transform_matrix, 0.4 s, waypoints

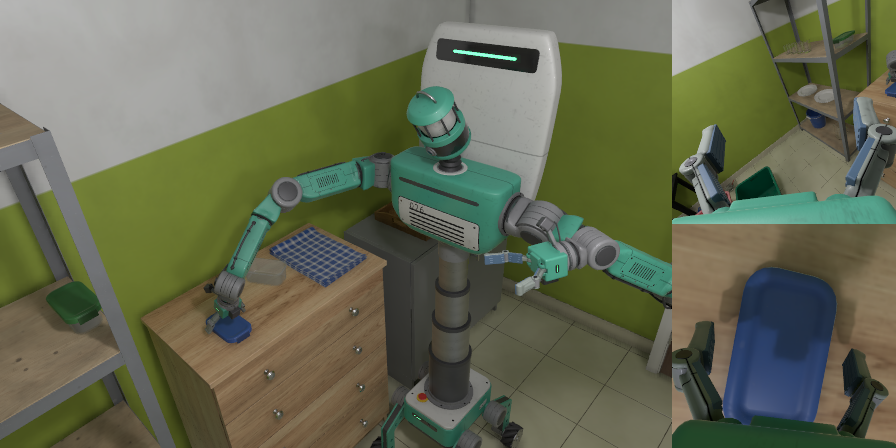R 658 -448 977, -1 -43 -90, -100 1 0, 116. L 440 394 1444, 84 -53 -7, -54 -83 -15, 116. Base. Camera 1248 806 2128, -57 -63 -52, -70 70 -9
right matrix: -0.010 -1.000 -0.007 0.658 -0.904 0.012 -0.427 -0.448 0.427 0.002 -0.904 0.977; gripper: 0.116
left matrix: -0.018 -0.537 0.843 0.440 -0.161 -0.831 -0.533 0.394 0.987 -0.145 -0.071 1.444; gripper: 0.116
base: 0.000 0.000 0.000

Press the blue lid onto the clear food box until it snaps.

right matrix: -0.010 -1.000 -0.005 0.657 -0.904 0.011 -0.427 -0.447 0.427 0.000 -0.904 0.963
left matrix: -0.020 -0.537 0.843 0.440 -0.162 -0.830 -0.533 0.394 0.987 -0.147 -0.071 1.444
